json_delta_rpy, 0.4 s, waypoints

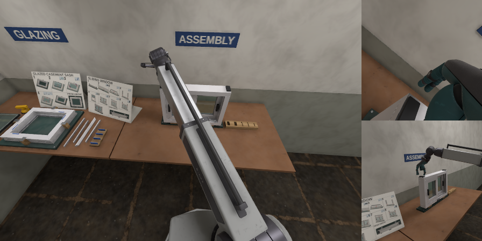R 801 358 377, 0 0 -100, 100 2 0, 64, tips 15 8 122, 24 87 123, 7 87 123, -8 31 78, -18 32 71. Base. Head 5 48. Camera 33 179 873, 67 6 -74, 9 -100 0

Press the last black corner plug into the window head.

{"arm": {"position": {"x": 25.0, "y": -0.4, "z": -3.9}, "thumb": {"thumb_x": 0.2, "thumb_y": -0.4, "thumb_z": 0.1}, "index": {"index_x": -0.1, "index_y": -0.1, "index_z": 0.0}, "middle": {"middle_x": 0.0, "middle_y": 0.2, "middle_z": 0.0}, "ring": {"ring_x": -0.1, "ring_y": 0.3, "ring_z": -1.1}, "little": {"little_x": 0.3, "little_y": 0.1, "little_z": 0.6}}, "base": {"forward": 0.2, "left": 0.0, "turn_left": 0.0}}
